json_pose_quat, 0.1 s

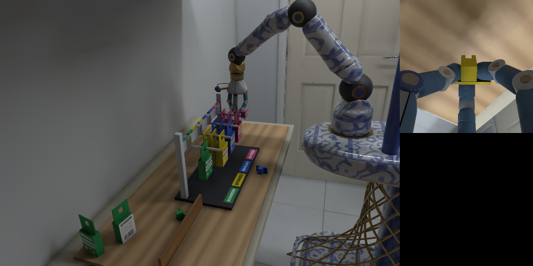R 530 -61 132, 1 1 -100, 10 -100 -1, 10, tips 0 -12 146, 14 10 146, -8 5 145. Base. Camera 143 1259 673, 37 -83 -42, -93 -37 -7
{"arm": {"position": [0.530, -0.061, 0.132], "rotation": [0.003, -0.999, -0.048, -0.008], "gripper": 0.010, "thumb": [0.000, -0.012, 0.146], "index": [0.014, 0.010, 0.146], "middle": [-0.008, 0.005, 0.145]}, "base": [0.000, 0.000, 0.000]}

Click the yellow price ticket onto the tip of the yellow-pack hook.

{"arm": {"position": [0.515, -0.023, 0.172], "rotation": [0.007, -1.000, -0.023, -0.007], "gripper": 0.023, "thumb": [0.000, 0.016, 0.127], "index": [-0.019, -0.012, 0.118], "middle": [0.022, -0.012, 0.119]}}
